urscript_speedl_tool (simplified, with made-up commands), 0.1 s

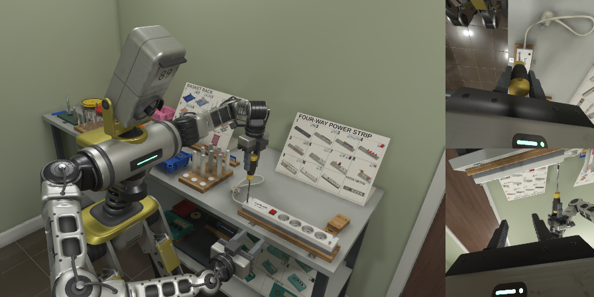R 119 648 721, 62 0 79, -78 1 62, 50. L 132 573 1019, 0 100 0, 73 0 69, 33. Base. Camera 793, 2 45 89, 100 -5 0

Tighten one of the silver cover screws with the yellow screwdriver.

right: speedl(in_tool([0.000, 0.000, 0.000, 0.00, 0.00, 0.00]), a=5)
right: rq_move(138)
left: speedl(in_tool([0.001, 0.001, -0.012, 0.00, 0.01, -1.63]), a=5)
left: rq_move(202)
set_base([0.000, 0.000, 0.00])
